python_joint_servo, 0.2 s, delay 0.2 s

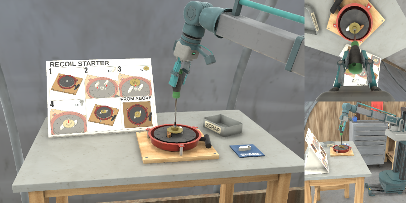R joints -29 103 216 210 3 -85 -8, 856 467 1100, 24 20 -95, -61 79 1, 32. Torso joints 624. Camera -147 705 1341, 95 -14 -29, -15 -99 1
arm.servo_j([-0.511, 1.800, 0.216, 0.210, 0.055, -1.488, -0.139])
arm.gripper.move(0.032)
torso.move(0.624)

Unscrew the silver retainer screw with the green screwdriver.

arm.servo_j([-0.449, 1.783, 0.244, 0.238, 0.307, -1.720, -1.334])
arm.gripper.move(0.023)
